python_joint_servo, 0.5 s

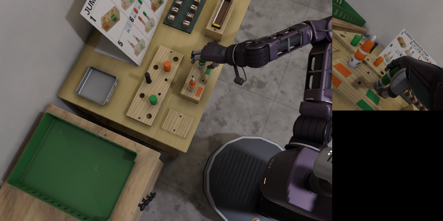R joints 142 74 -121 128 69 -61 55, 476 -244 87, 31 3 -95, 95 8 32, 46, tips 12 10 104, 20 69 106, 6 68 105, -8 34 55, -18 32 49. Torso joints 395. Base. Camera 412 137 920, 13 -21 -97, -91 -41 -3
arm.servo_j([2.479, 1.293, -2.116, 2.231, 1.203, -1.058, 0.965])
arm.gripper.move(0.046)
arm.move_thumb(0.012, 0.010, 0.104)
arm.move_index(0.020, 0.069, 0.106)
arm.move_middle(0.006, 0.068, 0.105)
arm.move_ring(-0.008, 0.034, 0.055)
arm.move_little(-0.018, 0.032, 0.049)
torso.move(0.395)
base.move(0.000, 0.000, 0.000)

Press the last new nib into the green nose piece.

arm.servo_j([2.429, 1.314, -2.133, 2.254, 1.135, -1.031, 0.994])
arm.move_little(-0.018, 0.033, 0.050)
